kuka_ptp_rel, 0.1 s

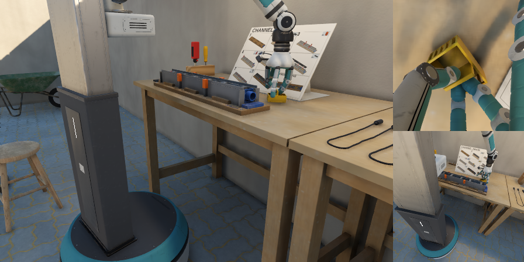R joints 48 62 75 0 43 4, 482 -477 899, 0 0 -100, 61 -79 0, 5, tips 0 -10 146, 95 -31 143, 7 8 147, -6 8 147, -90 -29 145. Torso joints 823. Base. Camera -463 -1005 1100, 64 69 -34, 73 -69 -1

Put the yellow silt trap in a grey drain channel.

PTP_REL {A1 0.03, A2 -0.83, A3 0.50, A4 0.00, A5 0.33, A6 -0.03}
GRIP(0.0)
